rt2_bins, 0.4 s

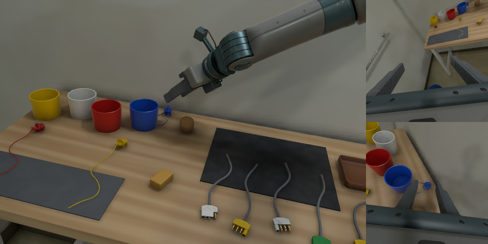R 435 -776 85, 61 -38 -69, -53 -85 0, 48. L 557 9 302, 46 -72 -52, -88 -31 -36, 128. Camera 240 17 482, 18 -84 -51, -97 -25 6

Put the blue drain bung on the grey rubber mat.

0 141 116 94 128 128 128 159 128 128 128 128 128 128 0
